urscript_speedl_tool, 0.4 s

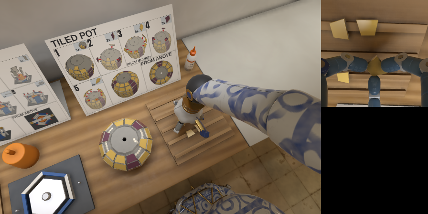R 117 659 239, -2 100 3, -100 -2 2, 22, tips 0 -20 133, 16 9 132, -16 9 133. Base. Camera 713, 5 91 40, 100 -5 0

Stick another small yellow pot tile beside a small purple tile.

speedl(in_tool([0.114, 0.098, -0.218, -0.28, -0.39, -1.28]), a=5)
rq_move(242)
set_thumb([0.000, 0.000, 0.000])
set_index([0.000, 0.000, 0.000])
set_middle([0.000, 0.000, 0.000])
set_base([0.000, 0.000, 0.000])
